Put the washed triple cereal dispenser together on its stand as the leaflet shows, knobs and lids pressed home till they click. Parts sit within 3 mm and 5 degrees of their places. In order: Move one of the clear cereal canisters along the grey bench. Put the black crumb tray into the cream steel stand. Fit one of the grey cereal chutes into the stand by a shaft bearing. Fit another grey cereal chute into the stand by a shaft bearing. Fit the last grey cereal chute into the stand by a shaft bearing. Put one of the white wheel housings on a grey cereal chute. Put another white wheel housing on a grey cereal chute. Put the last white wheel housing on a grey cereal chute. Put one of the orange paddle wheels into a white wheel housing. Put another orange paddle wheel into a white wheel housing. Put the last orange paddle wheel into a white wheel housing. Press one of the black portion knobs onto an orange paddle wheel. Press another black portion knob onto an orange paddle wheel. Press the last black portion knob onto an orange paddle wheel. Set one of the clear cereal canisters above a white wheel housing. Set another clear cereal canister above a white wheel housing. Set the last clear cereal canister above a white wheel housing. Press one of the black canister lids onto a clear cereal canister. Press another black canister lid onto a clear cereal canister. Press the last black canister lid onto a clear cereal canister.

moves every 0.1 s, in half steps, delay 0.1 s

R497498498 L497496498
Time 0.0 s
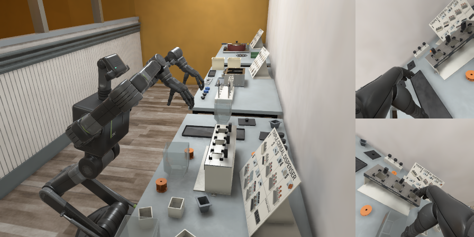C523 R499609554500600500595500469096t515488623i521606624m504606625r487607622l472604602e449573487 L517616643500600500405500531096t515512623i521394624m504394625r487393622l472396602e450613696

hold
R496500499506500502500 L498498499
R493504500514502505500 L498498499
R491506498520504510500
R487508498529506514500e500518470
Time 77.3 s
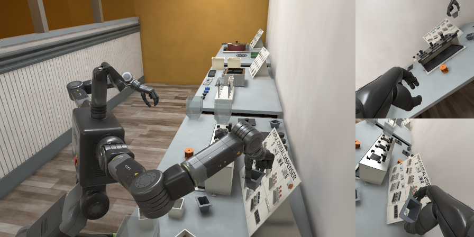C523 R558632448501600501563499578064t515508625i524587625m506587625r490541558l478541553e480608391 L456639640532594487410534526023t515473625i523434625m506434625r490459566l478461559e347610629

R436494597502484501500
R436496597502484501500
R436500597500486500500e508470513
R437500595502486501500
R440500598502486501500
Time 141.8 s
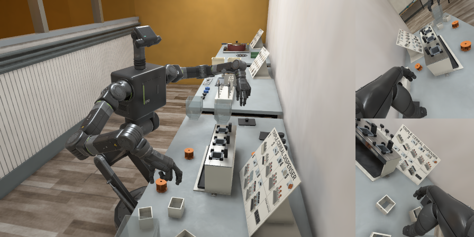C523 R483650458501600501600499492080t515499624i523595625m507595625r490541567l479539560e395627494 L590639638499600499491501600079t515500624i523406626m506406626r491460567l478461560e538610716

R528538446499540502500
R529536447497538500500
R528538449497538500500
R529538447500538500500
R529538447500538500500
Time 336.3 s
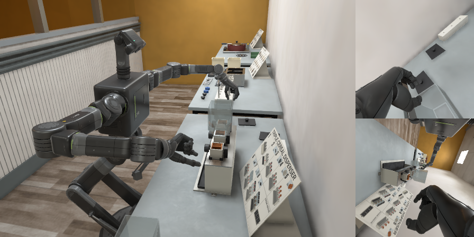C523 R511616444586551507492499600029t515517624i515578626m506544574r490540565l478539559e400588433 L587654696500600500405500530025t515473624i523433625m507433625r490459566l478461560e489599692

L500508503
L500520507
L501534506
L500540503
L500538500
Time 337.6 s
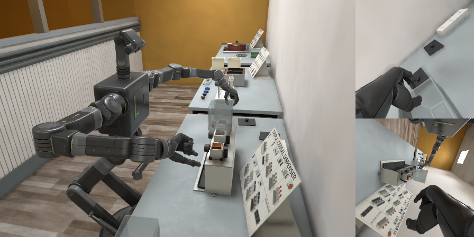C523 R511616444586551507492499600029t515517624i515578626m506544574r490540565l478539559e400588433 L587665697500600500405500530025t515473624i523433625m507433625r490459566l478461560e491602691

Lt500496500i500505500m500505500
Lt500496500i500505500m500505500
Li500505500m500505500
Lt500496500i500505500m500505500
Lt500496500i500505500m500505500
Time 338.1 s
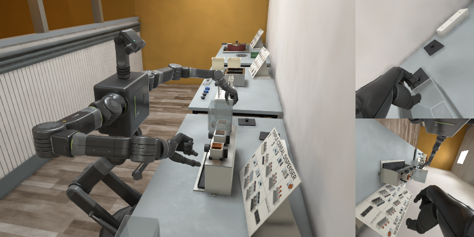C523 R511616444586551507492499600029t515517624i515578626m506544574r490540565l478539559e400588433 L587665697500600500405500530010t515467624i523442625m507442625r490459566l478461560e491602691

Lt500496500i500505500m500505500
Lt500496500i500506500m500505500
Lt500496500m499500500
Lt500499500i500502499m500501499
Lt502481493i498510496m499510495r500500499l501499498
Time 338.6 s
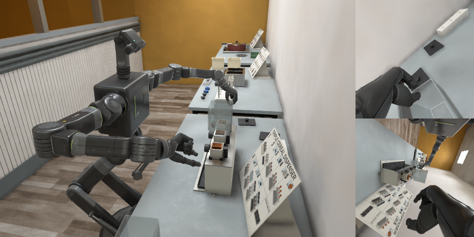C523 R511616444586551507492499600029t515517624i515578626m506544574r490540565l478539559e400588433 L587665697500600500405500530001t515463625i524447626m506447626r490459566l478461560e491602691

Lt505464480i495518490m498518489r500500497
L500498500t507454469i493525486m497523485l501500497
Lt507455469m497522485r500500497l501500497
L500494500m497523485r500500497
L500486500i493525486r500500497l500500498
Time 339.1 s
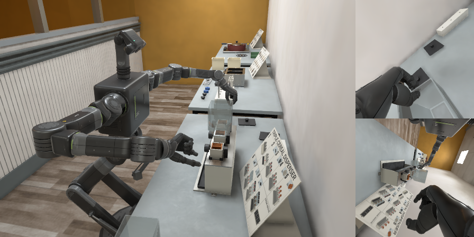C523 R511616444586551507492499600029t515517624i515578626m506544574r490540565l478539559e400588433 L587665697500600500405500530000t515460624i524448625m507449625r490460563l479461556e491602691

L501472498r500500497l500500498
L501450496
L499428492r500499497l500499498
L493408475500500503500
L490402456
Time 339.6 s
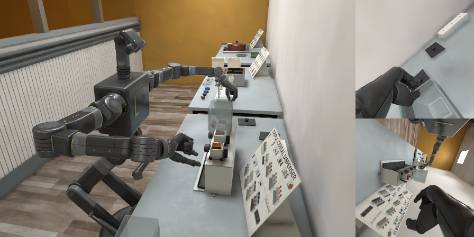C523 R511616444586551507492499600029t515517624i515578626m506544574r490540565l478539559e400588433 L587654696500600500405500530000t515460624i524449625m506449624r490459558l479460553e488599692

L490406436r499499498l500499498
L489414424502498504500
L486416418
L487418416501498506500
L486418418e514480495
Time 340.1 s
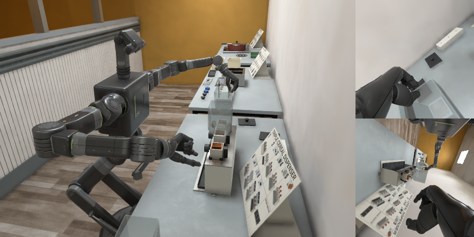C523 R511616444586551507492499600029t515517624i515578626m506544574r490540565l478539559e400588433 L584634681498600501404498529000t515460624i524449625m506449624r490458556l478459551e486596693

L487420416e520478490
L486420418502500504500e525478486
L486420415501500506500e533478479
L487424413501498506500e535474473
L488432409e537472473
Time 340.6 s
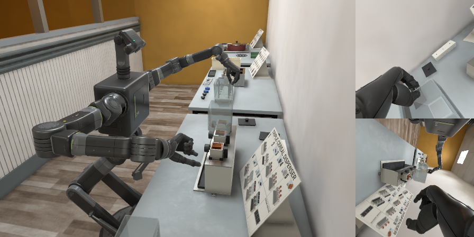C523 R511616444586551507492499600029t515517624i515578626m506544574r490540565l478539559e400588433 L581614660496600501404496528000t515460624i524449625m506449624r490458556l478459551e491591690

L485440402502498504500e541472468
L483446398501500506500e540470465
L481458394501500506500e540468462
L482466393501498506500
L482476390
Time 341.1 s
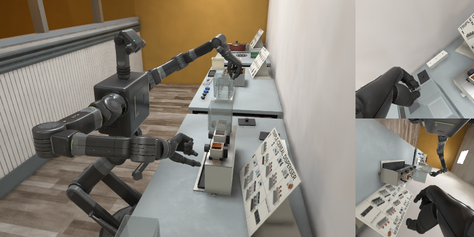C523 R511616444586551507492499600029t515517624i515578626m506544574r490540565l478539559e400588433 L577600635493600502404492527000t515460624i524449625m506449624r490458556l478459551e501584683

L483484388501498506500
L482492390
L481496391501498506500t507455469m498521486r500499500l500499500
L480498389501498506500e542476436
L481504394e536476437
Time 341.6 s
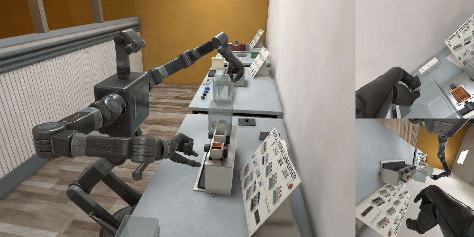C523 R511617444586551507492499600029t515517624i515578626m506544574r490540565l478539559e400588433 L573597607489599503404489525000t515460624i524449625m506449624r490458556l478459551e512578670

L486524418500500503500e528490451
L491542448500500503500e519506471
L497542478
L496530495
L498514503
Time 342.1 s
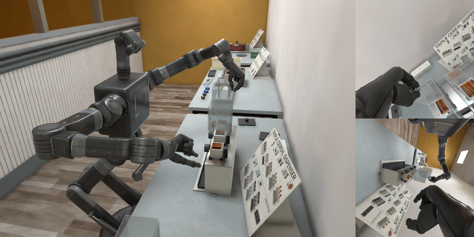C523 R511617444586551508492498600029t515517624i515578626m506544574r490540565l478539559e400589433 L570604588487599504404486524000t515460624i524449625m506449624r490457556l478458551e518577660

hold
hold
hold
hold
hold
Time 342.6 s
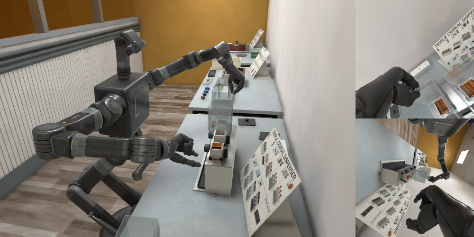C523 R511617444586551507492498600029t515517624i515578626m506544574r490540565l478539559e400589433 L570606588487599503404486525000t515460624i524449625m506449624r490457556l478458551e518578660

hold
hold
L498496506
hold
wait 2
L498500496
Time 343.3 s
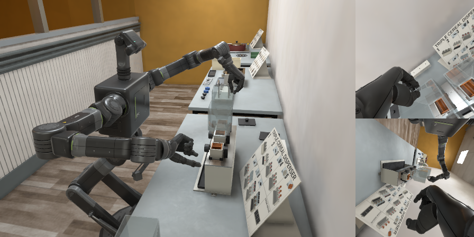C523 R511617444586551507492498600029t515517624i515578626m506544574r490540565l478539559e400589433 L570606588487599503404486525000t515460624i524449625m506449624r490457556l478458551e518578661

L497504490498502499500
L495510486497504500500
L494514488496504499500
L495516494
L498514499
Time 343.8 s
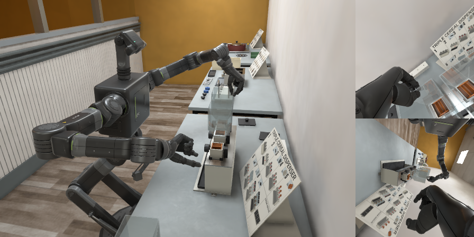C523 R511617444586551508492498600029t515517624i515578626m506544574r490540565l478539559e400589433 L569609585488599502404488527000t515460624i524449625m506449624r490457556l478458551e519580661

L500508503
hold
hold
hold
hold
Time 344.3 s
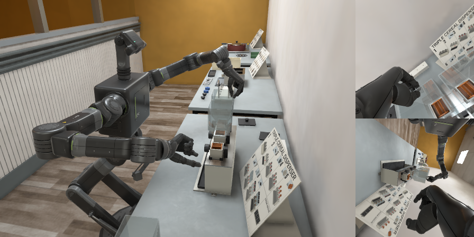C523 R511617444586551507492498600029t515517624i515578626m506544574r490540565l478539559e400589433 L569611585488599501404488527000t515460624i524449625m506449624r490457556l478458551e519580661

L500498500
L501500498
hold
L500502500
L499504502
L498510503500502500500
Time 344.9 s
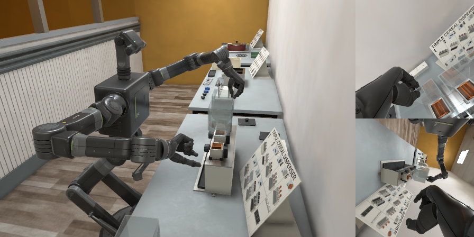C523 R511617444586551507492498600029t515517624i515578626m506544574r490540565l478539559e400589433 L569611585488599501404488527000t515460624i524449625m506449624r490457556l478458551e519581660

L499512504
L498514503500500500500
L498508503
hold
hold
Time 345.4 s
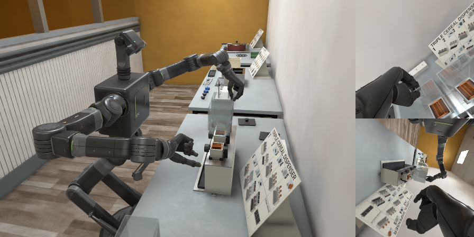C523 R511617444586551507492499600029t515517624i515578626m506544574r490540565l478539559e400589433 L569615585488599502405488527000t515460624i524449625m506449624r490457556l478458551e519582661

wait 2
L499498502t503474488i497513494m499511494
Lt500499500i500501500m500501500
Lt500501500i499499500m500499500
Lt500501500i499498500m500498500
Lt500500499i500498499m500498499
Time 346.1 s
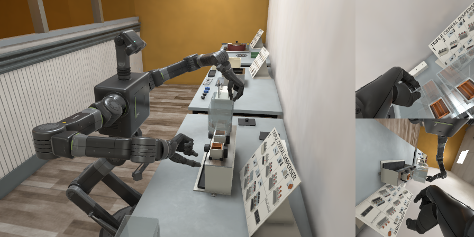C523 R511617444586551507492498600029t515517624i515578626m506544574r490540565l478539559e400589433 L569615585488599502405488527000t515463625i524448626m506448625r490457556l478458551e519582661

Lt500501500i500497500m500497500
Lt500508500i499490500m500490500r500501502l501502502
Lt500510500i500488500m500488501r500502506l500501503
Lt500507500i500491500l501502505
Ll500501503
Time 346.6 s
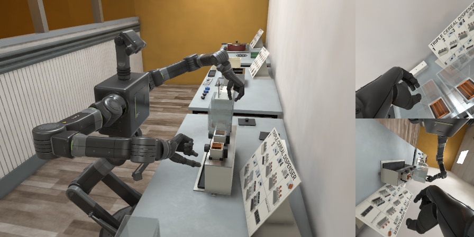C523 R511617444586551507492498600029t515517624i515578626m506544574r490540565l478539559e400589433 L569615585488599502405488527016t515470624i523438625m506438625r490459559l478459553e519582661

Lr500500502
Lr500500502l500500502
Lr500500502
Lr500500502
Lr500500502l501500502
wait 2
Rt500499500i500501500 Ll500501501
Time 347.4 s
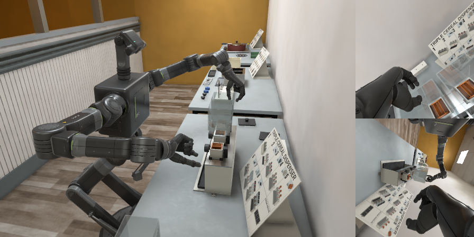C523 R511617444586551507492498600029t515517624i515578626m506544574r490540565l478539559e400589433 L569615585488599502405488527023t515473624i524434625m506434625r490460566l479460559e519582661

Rt500493501i502508501m499501511
Rt500483501i505519501m498513534
Rt500476499i505523499m499544547
Rt501479498i506519498m501557537
Ri505510498m502541516
Rm501525502
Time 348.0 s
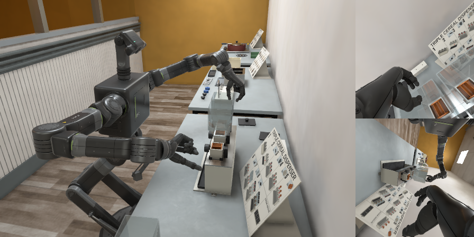C523 R511617444586551507492499600084t515493624i521602625m505582624r490540565l478539559e400589433 L569615585488599502405488527023t515473624i524434625m506434625r490460566l478461560e519582661

Ri501501500m500510499
hold
R496500502500500503500t500505501i500491501m500493499 L500490503
R488504499500502507500t500510501i500487501m500489500 L500474503
R478510493501504516500t499513501i500488500m500488500 L497448510
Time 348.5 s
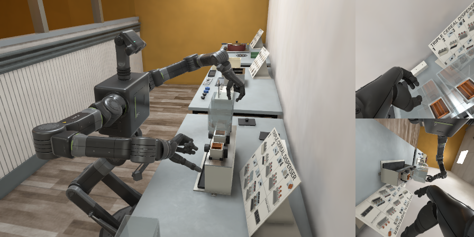C523 R511617444586551508492498600096t516489624i524603625m506604625r490540565l478539559e400589433 L569614585488599502405488527023t515473624i524434625m506434625r490460566l478461560e519582661

R463518490501506526500t499513500i500489500m500488500 L495422524e489468504
R452522484502506531500t500512500i500488500m500488500 L490420550e477470525
R445526484501508536500t500512500i500488500m500488500 L486440584e463486550
R445530484501508536500t500512500i500489500m500488500 L484466610e454504566
R448528486500508537500t500511500i500488500m500488500 L482472619
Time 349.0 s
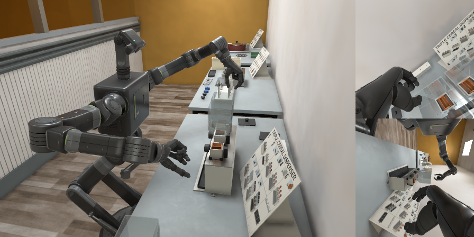C523 R499624439571571504499496600055t515511625i524580625m506582625r490540565l478539559e396582436 L567598597488599502405488527023t515473624i524434625m506434625r490460566l478461560e512577669

R449528482500508537500t500510500i500488500m500488500 L482472616
R447530481502508538500t500509500i500495500m500495500 L480474615
R447532481503508537500t500504500i500496500m500495500 L483474611
R449532482503508537500t500503500 L484474610
R449532482502508538500t500504499i500496499m500497499 L486478597
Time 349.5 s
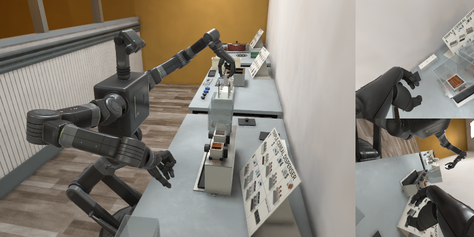C523 R486632435548588501506496600030t515524625i524569626m506570625r490540565l478539559e395578437 L562592623488599501405488527023t515473624i524434625m506434625r490460566l478461560e501581681

R450532480500508537500t501518495i499491497m500492497r500500498l501500498 L490484567
R450534480500508537500t500503500i500499500m500498500r500500501l501500500e513486499 L494490538
R450534480503508537500t501510498i499496500m500495499r500500499l500500499 L499494514
R453542480501508536500t500492502i501505501m500504501r500500501l500500501
R457558484502506531500l500500501
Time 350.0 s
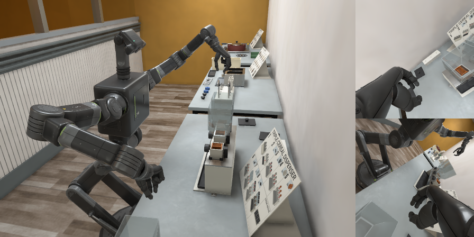C523 R472641430517599500514498599015t515533623i523563625m506563624r490540565l479539559e398575437 L560589639488599501405488527023t515473624i524434625m506434625r490460566l478461560e495583687

R469562487501504523500
R485550494501502513500i500502501m500501501
R496530499
R499514502
hold
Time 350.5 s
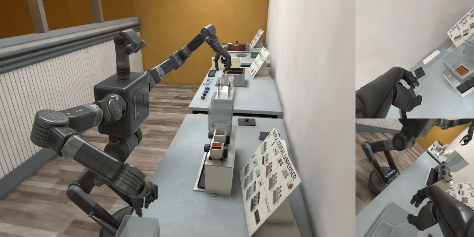C523 R465654427500600500518500598025t515527624i524567626m506567625r490540566l479539560e401580435 L560589638488599502405488527023t515473624i524434625m506434625r490460566l478461560e495583687

R502498501
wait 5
L502500501
R501498498 L503502500
hold
hold
hold
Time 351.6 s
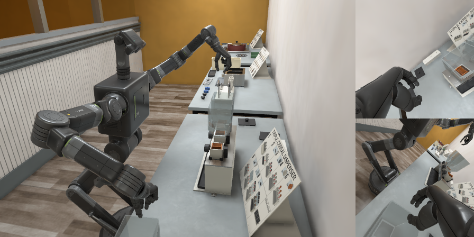C523 R465654427500600500518500598025t515527624i524567626m506567625r490540566l479539560e401580434 L560589638488599502405488527023t515473624i524434625m506434625r490460566l478461560e495583687

R497510500
R494522501
R496534502
R499540502
R500540500
R500530500
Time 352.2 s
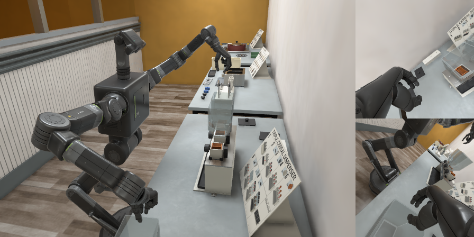C523 R464660427500600500518500598025t515527624i524567626m506567625r490540566l479539560e402582434 L560589638488599502405488527023t515473624i524434625m506434625r490460566l478461560e495583687

R500516500
hold
hold
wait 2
Rt500505501i500494500m500495500
hold
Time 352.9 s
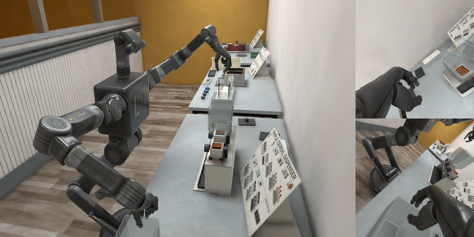C523 R464665427500600500518500598025t515527624i524567626m506567625r490540566l479539560e402584433 L560589638488599502405488527023t515473624i524434625m506434625r490460566l478461560e495583687

Rt500505500i500493500m500495500
Rt500506500i500493500m500495500
Rt500506500i500493500m500495500
Rt500505500i500493500m500495500
Rt500506499i500494499m500494499
